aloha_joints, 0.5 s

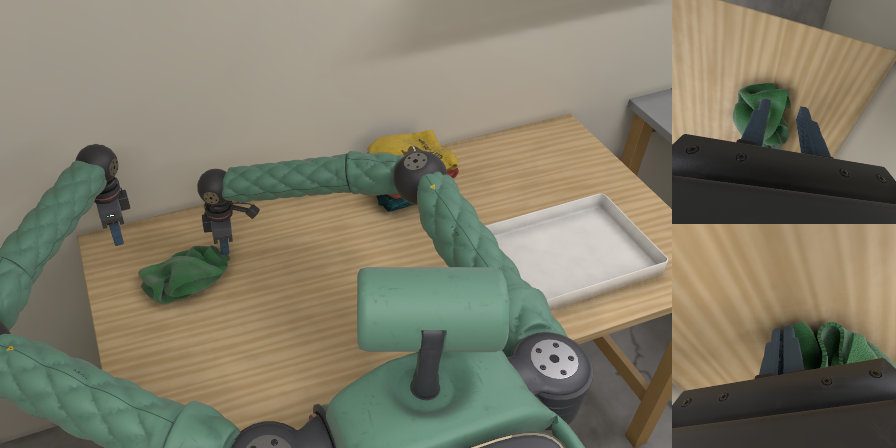R joints 93 6 -107 68 99 -75 -20, 897 146 22, 0 0 -100, -99 17 0, 2. L joints 100 51 -99 87 96 -89 -55, 876 394 177, 0 0 -100, 100 1 0, 34. Torso joints 586. Base. Camera -486 340 1389, 69 -25 -68, -35 -94 -1
[1.752, 0.898, -1.727, 1.512, 1.675, -1.559, -0.954, 0.31, 1.631, 0.102, -1.870, 1.183, 1.732, -1.309, -0.350, 0.02, 0.586, 0.000, 0.000, 0.000]

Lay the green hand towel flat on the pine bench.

[1.753, 0.898, -1.727, 1.513, 1.675, -1.560, -0.954, 0.31, 1.658, 0.112, -1.844, 1.202, 1.741, -1.344, -0.342, 0.00, 0.585, 0.000, 0.000, 0.000]
